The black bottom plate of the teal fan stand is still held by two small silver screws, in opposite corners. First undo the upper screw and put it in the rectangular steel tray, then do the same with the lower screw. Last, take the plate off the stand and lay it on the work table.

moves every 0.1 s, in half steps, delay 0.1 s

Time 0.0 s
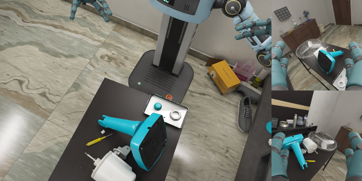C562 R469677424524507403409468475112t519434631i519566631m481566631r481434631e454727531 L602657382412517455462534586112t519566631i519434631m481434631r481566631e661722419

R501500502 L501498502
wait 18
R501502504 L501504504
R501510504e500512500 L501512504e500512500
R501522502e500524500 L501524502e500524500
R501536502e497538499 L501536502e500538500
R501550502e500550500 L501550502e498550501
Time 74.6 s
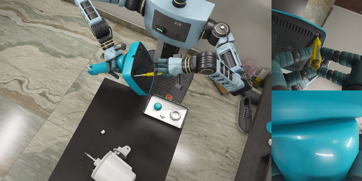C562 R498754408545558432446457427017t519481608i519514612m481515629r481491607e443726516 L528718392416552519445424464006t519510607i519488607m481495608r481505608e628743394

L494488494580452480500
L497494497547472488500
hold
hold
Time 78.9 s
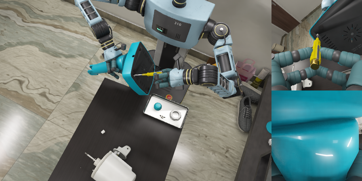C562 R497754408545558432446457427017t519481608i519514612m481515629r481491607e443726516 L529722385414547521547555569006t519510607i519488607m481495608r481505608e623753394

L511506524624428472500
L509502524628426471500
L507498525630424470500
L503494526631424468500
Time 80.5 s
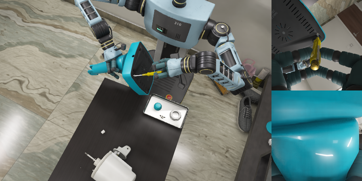C562 R498754408545558432446457427017t519481608i519514612m481515629r481491607e443726516 L527716392417552520451450428006t519510607i519488607m481495608r481505608e627740393

hold
hold
hold
L505498502489508504500
L510500505471518508500
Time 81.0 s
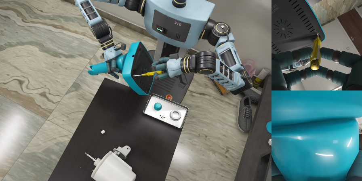C562 R498754408545558432446457427017t519481608i519514612m481515629r481491607e443726516 L527716391417552520453455424006t519510607i519488607m481495608r481505608e627739393

L515504507440536515500
L520510510410552522500i499519482
L520516510390564525500
L517520507380570528500
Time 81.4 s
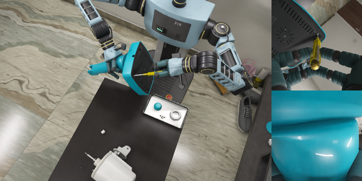C562 R498754408545558432446457427017t519481608i519514612m481515629r481491607e443726516 L529716392417552519447434447006t519510607i519488607m481495608r481505608e628741394

L515522501379572529500
L514522497377574530500
L512522491376574528500
L510520488374574528500
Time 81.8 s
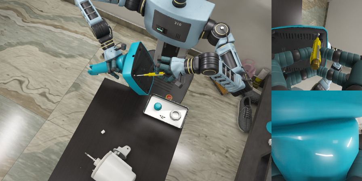C562 R498754408545558432446457427017t519481608i519514612m481515629r481491607e443726516 L531720392415551517453414520006t519510607i519488607m481495608r481505608e630746394

L507516485375574530500
L504512482375574530500
L501508478375572530500
L498504477375572530500
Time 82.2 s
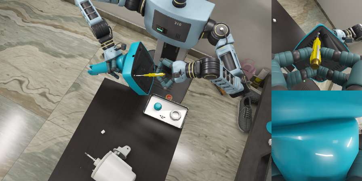C562 R498754408545558432446457427017t519481608i519514612m481515629r481491607e443726516 L532723390414549518486446583006t519510607i519488607m481495608r481505608e630751395

L494498479375572530500
L493494479376574528500
L491490480374574528500
L490486484380570528500
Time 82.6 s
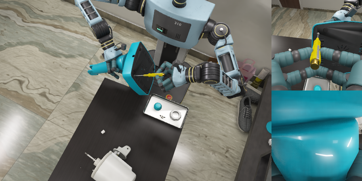C562 R498754408545558432446457427017t519481608i519514612m481515629r481491607e443726516 L532723386414547519527512595006t519510607i519488607m481495608r481505608e627753395

L490490491412550521500
hold
L496498501479512506500
hold
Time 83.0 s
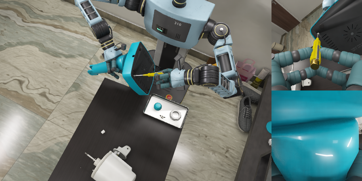C562 R498754408545558432446457427017t519481608i519514612m481515629r481491607e443726516 L530722384414547521548560564006t519510607i519488607m481495608r481505608e623753394

L501498502
hold
hold
L501500502
L499500503
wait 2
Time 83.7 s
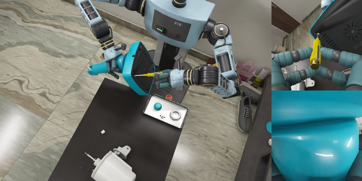C562 R498754408545558432446457427017t519481608i519514612m481515629r481491607e443726516 L529722384414547521549562561006t519510607i519488607m481495608r481505608e623753394

hold
L503498503
L505496502
L507496502
L506498504
hold
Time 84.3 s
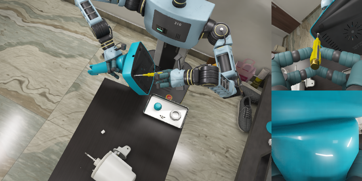C562 R498754408545558432446457427017t519481608i519514612m481515629r481491607e443726516 L530721384414547521549562561006t519510607i519488607m481495608r481505608e623753394

L501500504
L499500503
L497502503
hold
